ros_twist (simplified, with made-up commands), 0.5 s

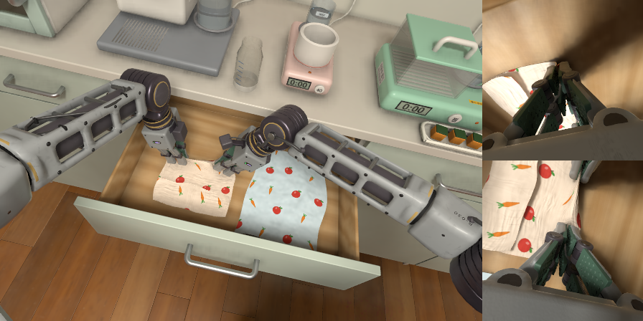R 583 336 713, 3 45 -89, 100 0 4, 2. L 583 462 708, 3 -21 -98, 100 -2 4, 3. Camera 188 304 1354, 55 -1 -83, 18 -98 13

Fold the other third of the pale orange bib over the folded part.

right_twist: {linear: {x: -0.008, y: -0.001, z: 0.023}, angular: {x: -0.02, y: -0.05, z: 0.00}}
right_gripper: {position: 0.005}
left_twist: {linear: {x: -0.007, y: -0.001, z: 0.022}, angular: {x: -0.01, y: -0.06, z: 0.00}}
left_gripper: {position: 0.005}
